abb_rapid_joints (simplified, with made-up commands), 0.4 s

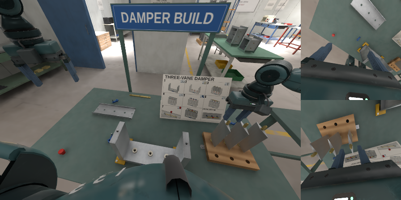R joints 101 60 -99 108 96 -89 -132, 438 -278 232, 0 0 -100, 0 100 0, 40. L joints 149 76 -124 106 109 -109 54, 361 407 384, 0 0 -100, 43 -90 0, 110. Torso joints 479. Base. Head 11 42. Camera 111 16 574, 73 14 -67, 19 -98 0
T_ROB_R: MoveAbsJ [101.0,59.7,-99.1,107.8,95.6,-88.6,-132.1], v10, fine, tool0;
T_ROB_R: g_MoveTo 40.0;
T_ROB_L: MoveAbsJ [148.6,76.2,-123.5,105.6,109.1,-109.5,54.0], v10, fine, tool0;
T_ROB_L: g_MoveTo 110.0;
Set_torso [479.1];
Set_base [0.0,0.0,0.0];
Set_head [10.8,42.0];

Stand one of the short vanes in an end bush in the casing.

T_ROB_R: MoveAbsJ [100.0,59.6,-99.4,107.9,94.7,-87.6,-131.8], v10, fine, tool0;
Set_base [0.0,0.1,0.0];
